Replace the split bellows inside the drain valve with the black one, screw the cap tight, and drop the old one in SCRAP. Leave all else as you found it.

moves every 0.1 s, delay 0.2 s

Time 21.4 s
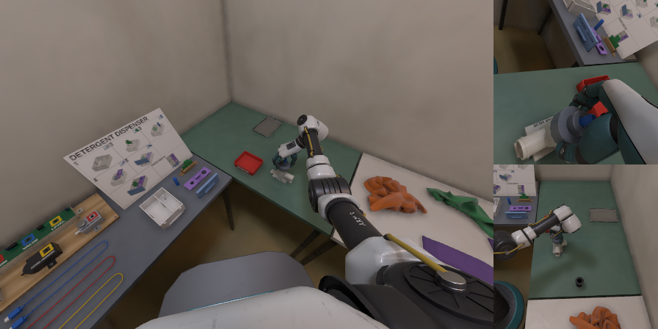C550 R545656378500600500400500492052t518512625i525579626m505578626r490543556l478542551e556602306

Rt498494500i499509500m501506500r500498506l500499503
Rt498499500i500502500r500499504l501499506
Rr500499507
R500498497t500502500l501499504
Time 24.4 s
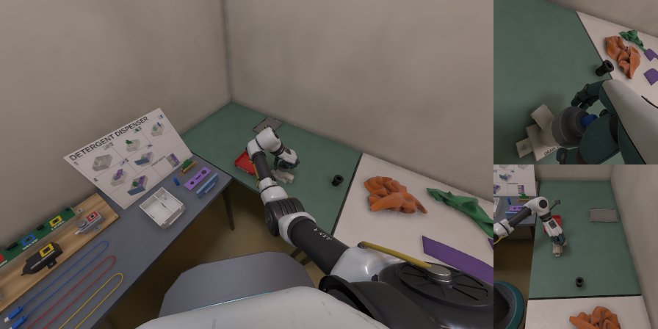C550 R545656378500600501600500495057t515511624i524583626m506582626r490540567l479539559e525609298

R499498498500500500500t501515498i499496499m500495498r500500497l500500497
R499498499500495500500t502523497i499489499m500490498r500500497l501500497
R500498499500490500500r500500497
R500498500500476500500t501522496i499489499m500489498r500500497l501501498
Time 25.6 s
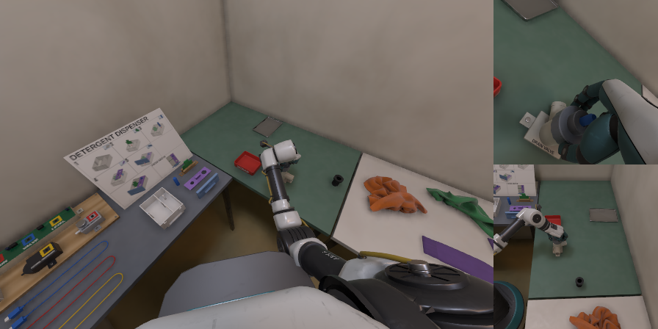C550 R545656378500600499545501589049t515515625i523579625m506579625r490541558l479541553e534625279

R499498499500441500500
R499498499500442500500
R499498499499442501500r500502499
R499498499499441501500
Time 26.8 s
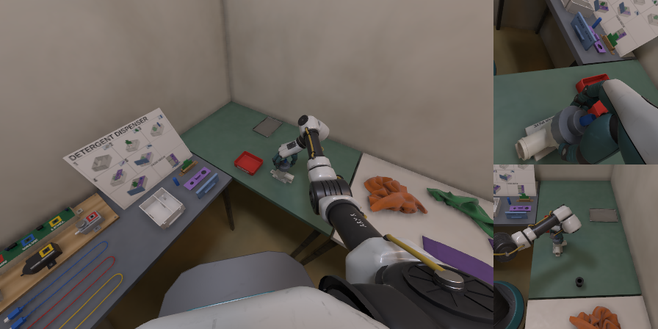C550 R545656378500600500400500493052t515513625i523580625m506579625r490543556l478542551e556602305

Rt500493500i500507500m500507500r500500503l500500503
Rt500495500i500503500m500504500r500498506l501498505
Rt500498500r500499504l500499503
Rr500498505l501498505
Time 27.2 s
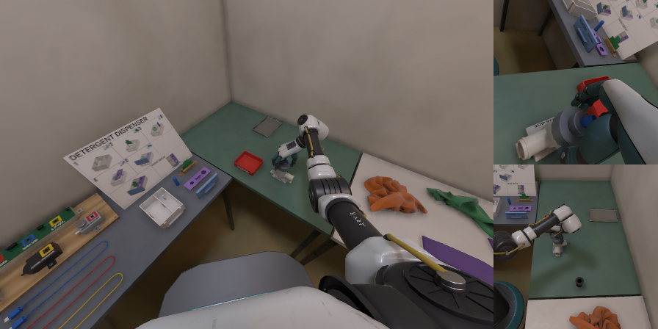C550 R545656378500600500400500492064t515508625i523586626m506586625r490543558l478542553e556602306

Rr500499504
R500498499r500498503
Rr500500502l500500502
Rr500500502
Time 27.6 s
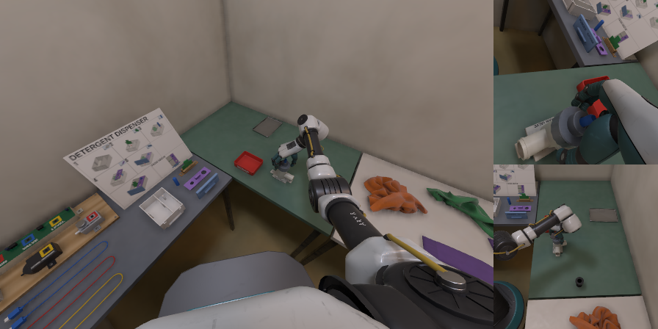C550 R545656378500600500400500492065t515507625i523586625m506586625r490541564l479539558e556602306

hold
hold
R499498499500516500500
R499498499500533500500
R500499498500544500500
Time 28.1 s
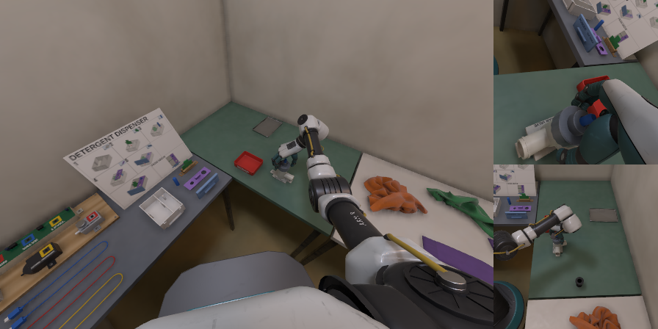C550 R545656378500600500400500493065t515507625i523586625m506586625r490540566l478539560e556602306

R499498498501549500500
R499498498500554500500
R497498499500558500500
R498498500500559500500
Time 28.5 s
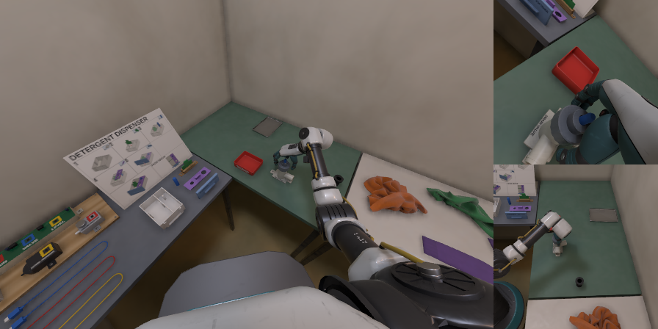C550 R545656378500600500415500552065t515507625i523586625m506586625r490540566l478539560e561615292

R498499499500559500500
R499499499500558499500
R499499500500559499500
R499499500500560499500
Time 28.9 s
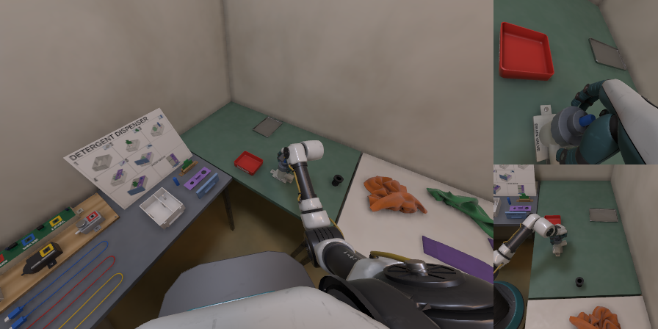C550 R545656378499600500479500598065t515507625i523586625m506586625r490540566l478539560e553625279

R498499500500560499500
R498499499499560499500
R498498499499560499500
R499498500499560499500
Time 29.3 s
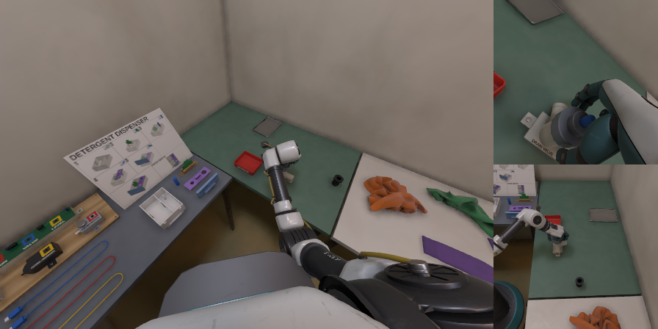C550 R545656378499600501565501576065t515507625i523586625m506586625r490540566l478539560e532624280

R499498500499560499500
R499498499499557499500t500504500i500496500m500495500
R499497498499540499500t500511500i500488500m500488500
R499497498499520499500t500511500
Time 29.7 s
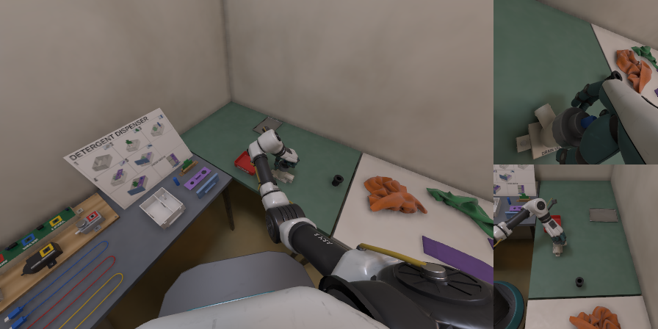C550 R546656378499600501599501514064t515507625i523586625m506586625r490540566l478539560e526615292

R499498498499505500500t500502500i500499500m500499500
R499498498500498500500t501508499i500500499m500497499r500500498l500500498
R499498498500494500500t501517498i499495499m499493498r500500497l501500497
R499498499500489500500t501521497i499491499m499491498
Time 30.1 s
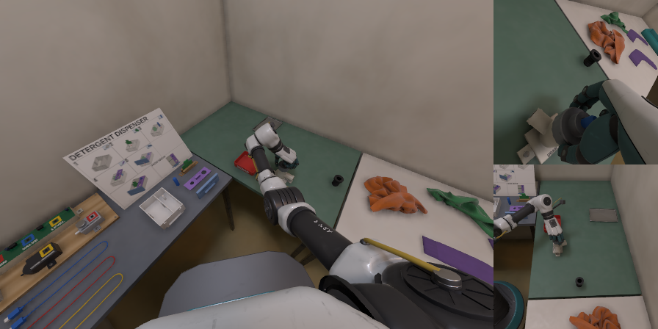C550 R545656378500600500599500489052t515513625i524579625m507580626r490540566l478539559e524607300

R499498499500473500500t500519497r500500497l501501497
R499498499500455501500t500522496i500488499m500487497r500500497
R500498498501444500500l500500498
R500498498501441500500t500521496r500500497l500500498
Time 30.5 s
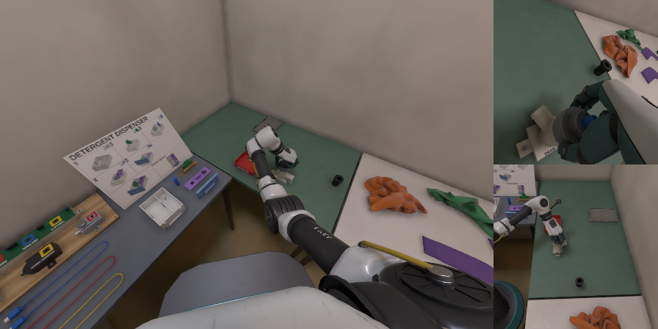C550 R545656378499600499597501523049t516515625i523579625m506579625r490540562l479540556e526615292

R500498499500441500500l500500498
R500498499500441500500
R500498499501441500500t498522495r500501497l500501498
R500498499501441500500
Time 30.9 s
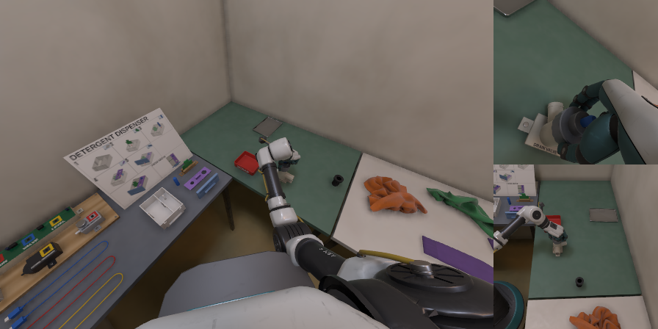C550 R545656378500600499559501581049t517515625i524577626m506578625r490540559l479540554e531623281

R500498499500441500500
R500498499500441500500
R500498499500441500500r499501499l500501499
R501498500499441501500
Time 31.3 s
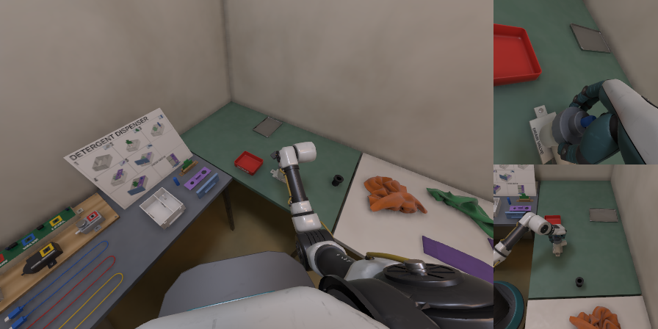C550 R545656378500600500482500598049t516514624i524577626m506578625r490541557l478541552e547626277

R501498500499441501500
R501497500499442501500
R500497500500447501500
R500498501500452500500
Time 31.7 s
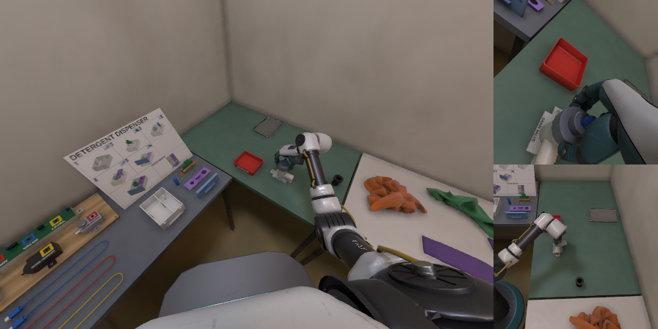C550 R545656378500600500417500555049t516514624i524577626m506578625r490542556l478542551e560618287

R500497500500460500500t499515498i499493499m500492498r500501500
R500497500499474500500t499504500i500498500m500498500r500501500
R500497500499489500500t499498500i500501500m500502500r500499500
Rt499496500i500503500m500504500r500499500
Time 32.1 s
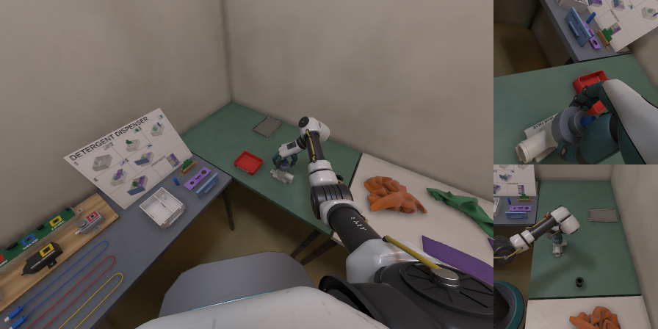C550 R545655378500600501400500494050t517514624i524578626m507579625r490542556l478542551e556603305

Rt498494500i500507500m500507500r500499501l500500501
Rt498493500i499508500m500507500r500499504l501498503
Rt499496500m500504500l501497504
Rt499499500i499502500r500499506l500499504
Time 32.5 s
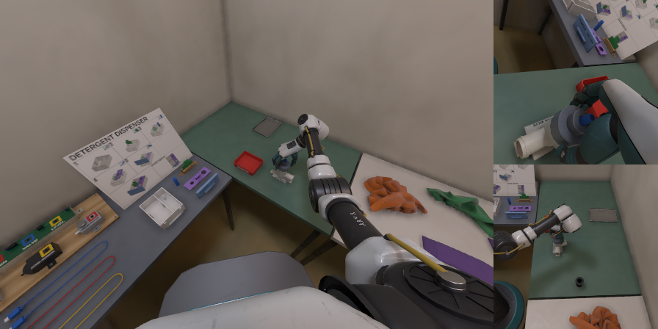C550 R545655378500600500400500492062t516508625i525585626m507585625r490541557l478541552e556602306

Rr500500505l500499502
Ri500499500r500500504l500500502
R499499498
Rr500500502l501500502
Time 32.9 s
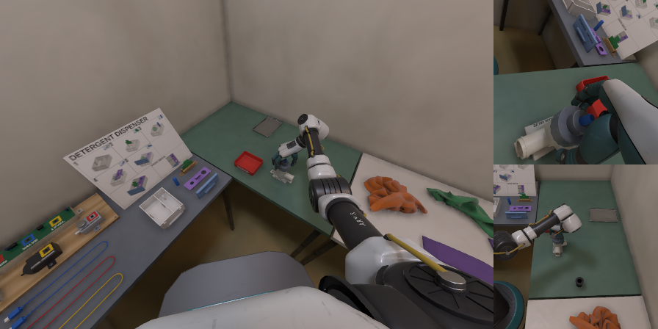C550 R545655378500600500400500492065t515507624i524587626m507587625r490540563l478540556e556602306

R499498498
Rl501500502
R499498498
hold
R499498499500512500500l500500501
R499498499500528500500
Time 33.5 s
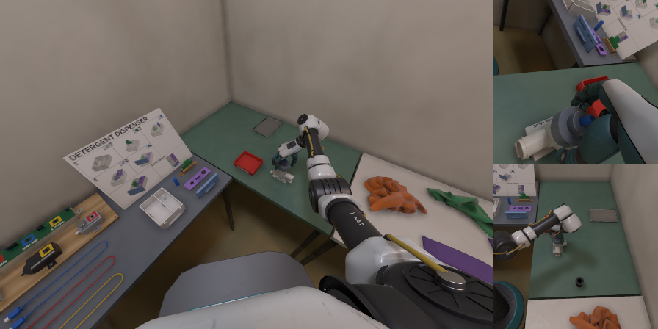C550 R545655378500600500400500492065t515507624i524587626m507587625r490540566l479539559e556602306

R500498498500539500500
R499498497500547500500
R499498498500553500500
R498499499500558500500
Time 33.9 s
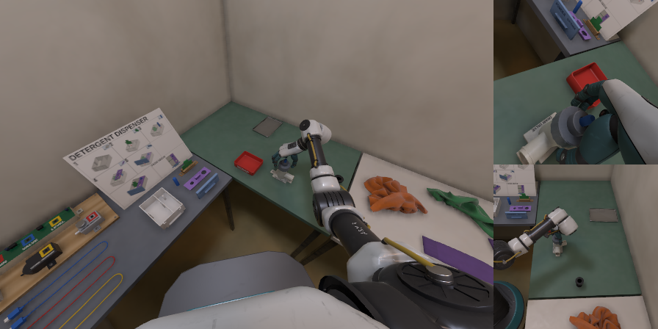C550 R545655378500600500405500530065t515507624i524586626m507587625r490540566l479539560e561614293

R498498500501559500500
R498498500501559500500
R499499499500558500500
R499499499499558499500
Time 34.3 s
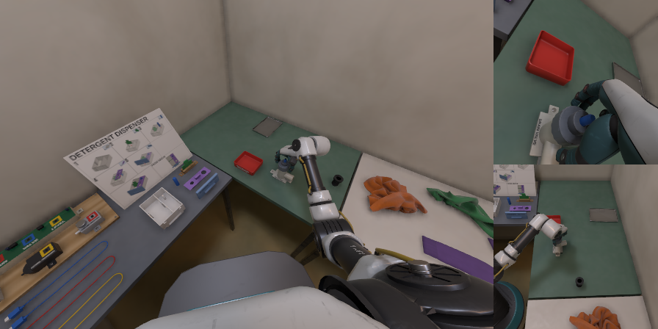C550 R545655378500600500455500589065t515507624i524586626m507587625r490540566l479539560e554625279

R499499499499559499500
R498498500500560499500
R498499500500561499500
R498499500499561499500
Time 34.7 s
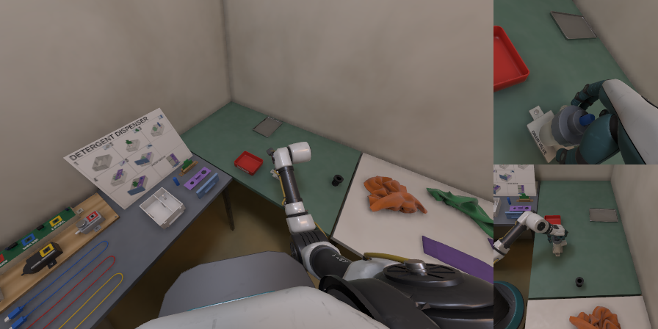C550 R545655378499600500532500595065t515507624i524586626m507587625r490540566l479539560e536626278

R499499500499560499500
R499498500499559499500
R499498499499559499500t500501500m500499500
R499496499499546499500t500512500i500489500m500488500
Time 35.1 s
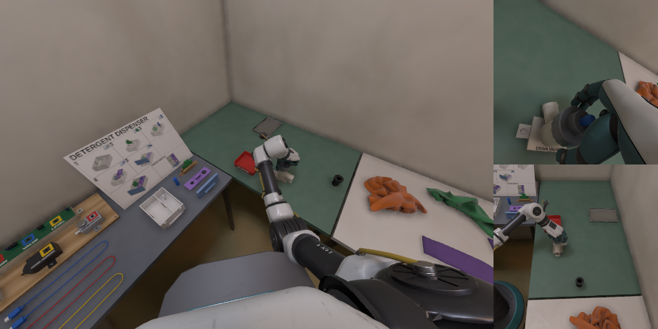C550 R545656378499600501587501549065t515507624i524586626m507587625r490540566l479539560e528620286

R499496498499526499500
Rt500510500i500490500m500495500
R499498498500500500500t500500499i500499499m500499499
R499498498500495500500t501509499i499496499m499495498r500500499l500500499
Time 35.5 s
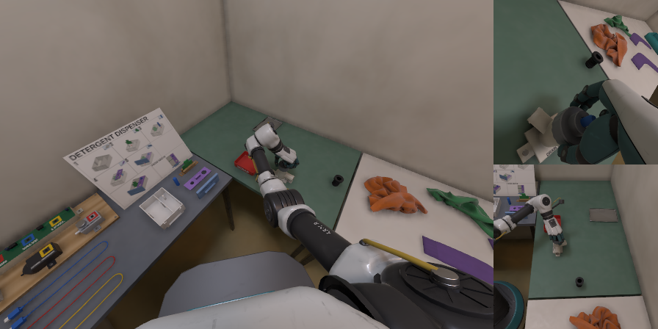C550 R545655378500600500599500488051t515513625i524579626m507579626r490540566l479539560e524607300

R499498499500491500500t501517497i498492498m499490497r500500497l500500497
R499498499500478501500t501522497i498489499m499489498l501500497
R499498499500460501500m500490498r500500497
R499498499501447500500t500522496i499488498m501488497r500500497l501501498
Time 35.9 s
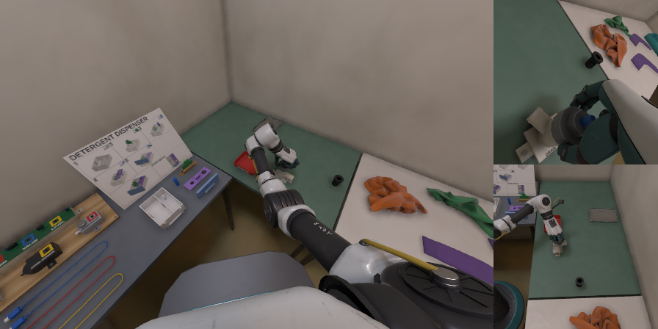C550 R545655378500600500600500497049t516514624i524579625m506578625r490540564l478539558e525611297

R499498498501442500500l501500498
R499498499501441500500i499488498r500500497l500500498
R499498499500442500500t499521496m500488498r500500497l500500498
R499498499500442500500
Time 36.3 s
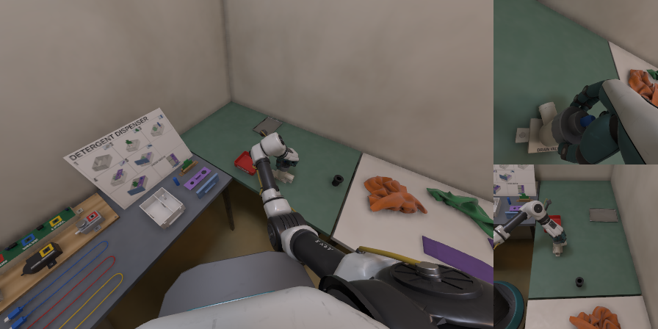C550 R545655378499600500577501563049t516515624i524579625m506578625r490540561l479540555e530623282

R499498499501441500500r500501498l500501498
R499498499501441500500
R500498499500441500500
R500498499500441500500r500501498l500501499
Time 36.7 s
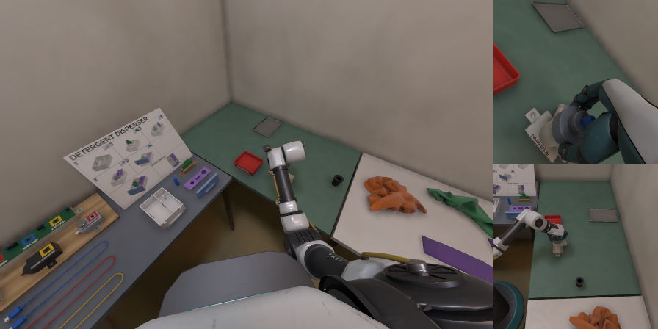C550 R545655378500600500509500600049t515515624i524578625m506578625r490540558l479540553e545626277

R500498499500441501500
R500498499499441501500
R500498499499442501500t500522496r499502499
R500498499499445501500
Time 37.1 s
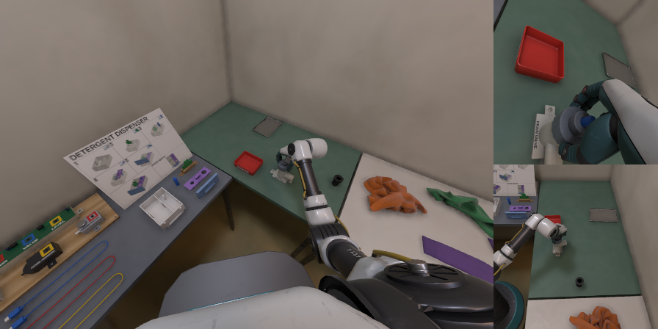C550 R545655378501600501434500575049t515515624i524578625m506578626r490541556l478542551e560619285

R500498499499449500500
R500498499499455500500t500517497i499492499m500492498
R499497499499471500500t499506500i500497500m500497500
R499497499499486500500t499499500i500501500m500501500r500499500
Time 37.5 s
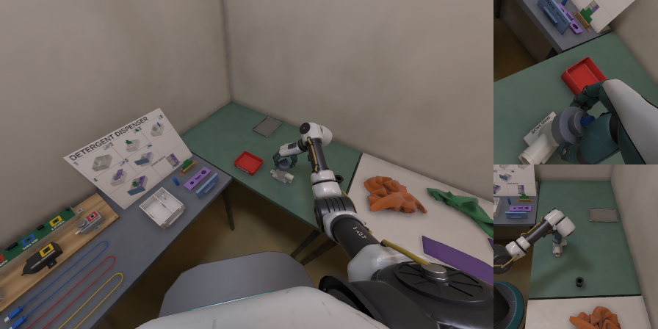C550 R545655378500600501401500511049t516514624i524578625m506578625r490543556l478542551e557606302

Rt499497500i500503500m500503500
R500498498t499496500i500505500m500506500
Rt499493500i499508500m500508500r500500503l501498502
R500498498500500500500t499495500i500505500m500506500r500499504l501498503
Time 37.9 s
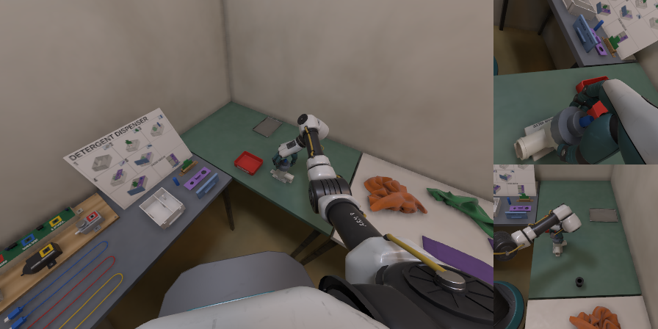C550 R545655378500600500400500492053t516512625i524580625m506579626r490542556l478542551e556602306

Rt500498500r500499507l501498506
hold
R499499498500509500500t500501500r500499504
R499499499500526500500r500499503l500500502
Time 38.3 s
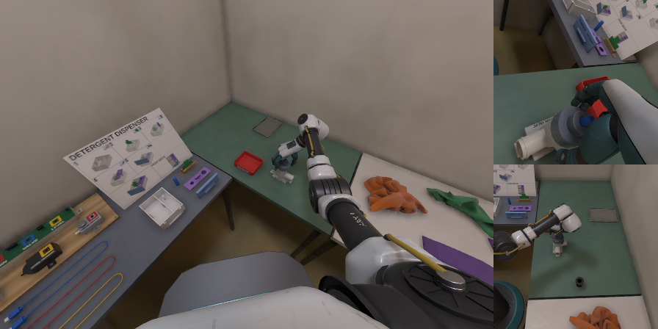C550 R545655378500600500400500492065t515506625i524586625m506587626r490541560l479539555e556602306

R499499498500539500500r500500502l500500502
R499498498500547500500r500500502
R499498498500553500500
R499498498500558500500
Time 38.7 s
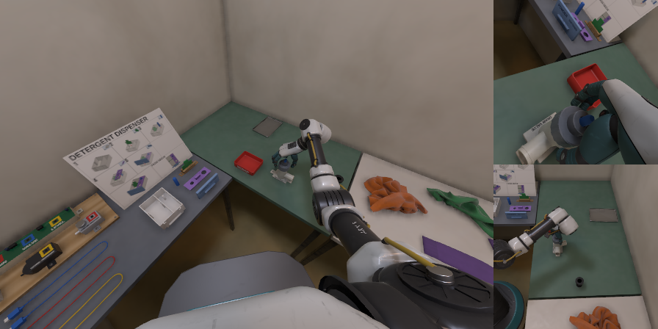C550 R545655378500600500404500528064t515507625i524586625m506587626r490540565l479539559e561613293

R498498499500559500500
R498498500500559500500
R498498500500559500500
R499499500500559499500
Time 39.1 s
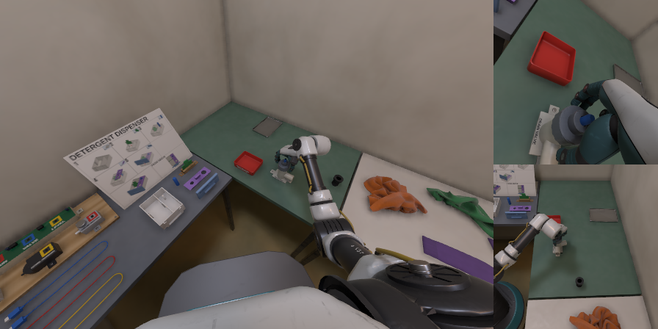C550 R545655378500600499444501583064t515507625i524586625m506587626r490540566l479539560e558622282

R499500499500560499500
R499499499500559499500
R498499499500560499500
R498498500499560499500
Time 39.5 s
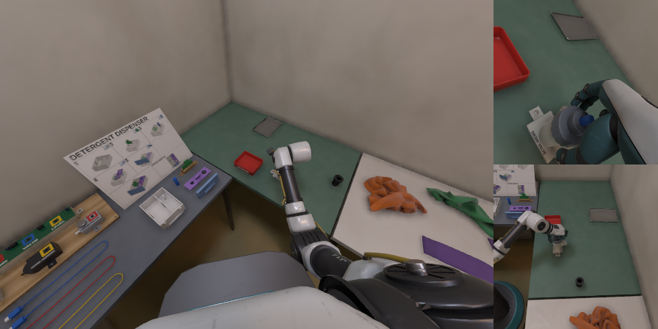C550 R545655378499600500531500595064t515507625i524586625m506587626r490540566l479539560e537626278

R498498500499561499500
R499498500499560499500
R499498499499559499500
R499497499499547499500t500511500i500488500m500488500
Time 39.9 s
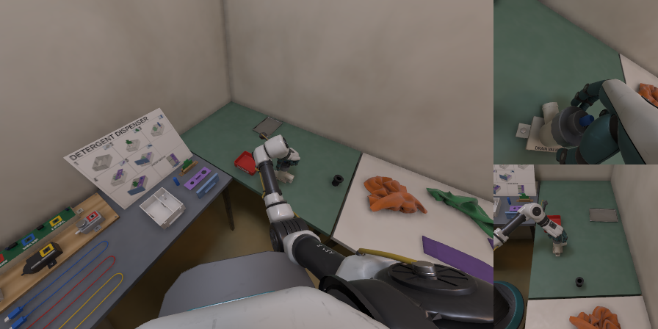C550 R545655378499600501586501551064t515507625i524586625m506587626r490540566l479539560e528620286

R499497498499527499500
Rt500505500i500494500m500493500
R499498498t501504500i499500500m500500499r500500499
R499498498500496500500t501513498i498496499m500497498r500500497l500500498
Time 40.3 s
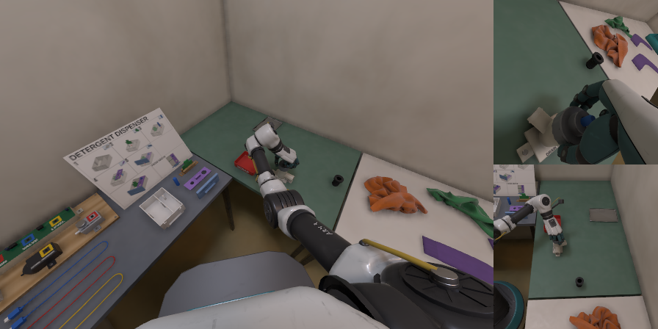C550 R545655378500600500599500489051t515513625i525578626m506579626r490540566l479539560e524607300

R499498499500492500500t501522496i498492498m500492497l501500497
R499498499500480500500i499491499r500500497
R499498499500461501500t500522496i499487499m500489498r500500497l501501497
R500497499500447501500r500500497
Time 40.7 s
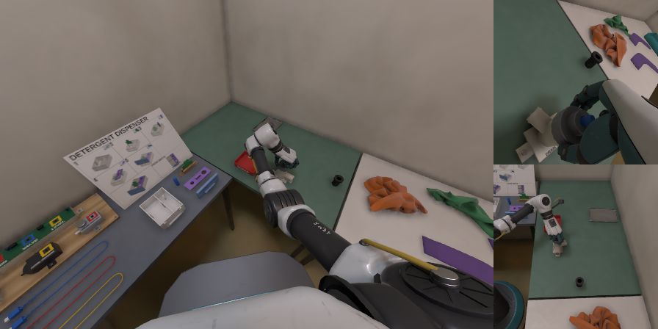C550 R545655378500600500600500496050t516515624i523579625m506579625r490540564l479539557e525610297

R500497499501442500500i499487498r500500497l500500498
R499498499501441500500r500500497l500500498
R499498499501441500500
R499498499500442500500r500501497l500501498
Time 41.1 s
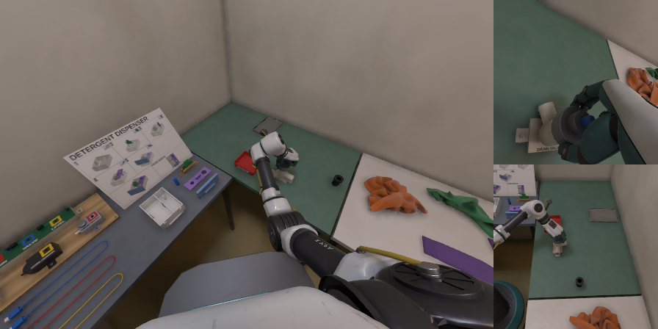C550 R545655378499600499585501553049t515515624i524579626m506579625r490540561l479540555e528620285

R499498499500442500500
R499498499500442500500
R499498499500441500500r500501499l500501499
R499498499500441501500
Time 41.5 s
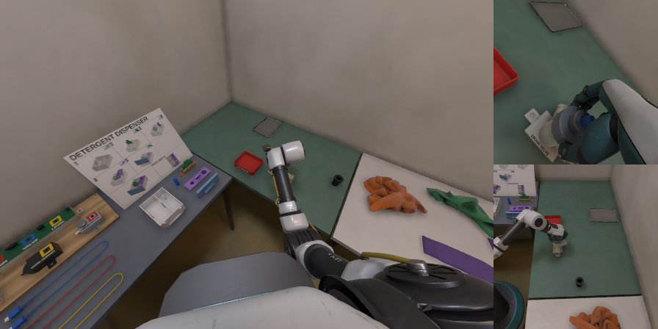C550 R545655378500600500510500599049t515515624i524579625m506579625r490541557l478541552e545626277

R499498499500442501500
R499498499500441501500r499501499
R499498499500441500500
R499497499500444501500
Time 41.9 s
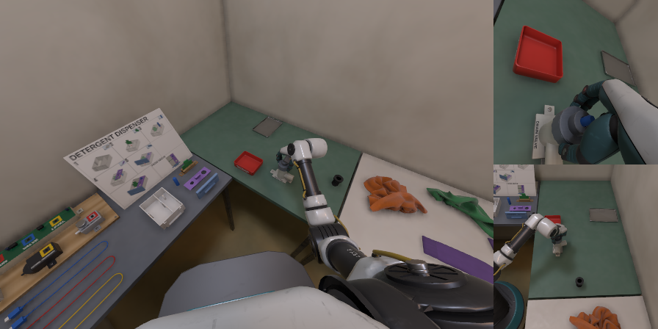C550 R545655378501600500436500577049t515515624i524578625m506578625r490542557l478541551e560620285

R499497499499449501500
R499497499500454500500t500518497i500491499m500492498r500501500
R499497499500469500500t500507500i500497500m500497500
R499497499500485500500t500499500i500501500m500501500r500499500
